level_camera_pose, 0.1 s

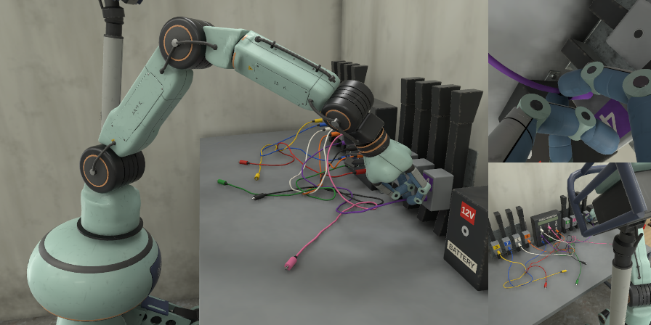R 325 352 710, 58 81 8, 80 -59 14, 17, tips 0 28 102, 9 -6 132, -8 -7 131. Base. Camera 447, -2 33 94, 100 6 0
R581588428558581508580441514017t500500500i500500500m500500500 B500500500

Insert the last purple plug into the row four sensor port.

R579588427558581508580441515017i482503490m519503489
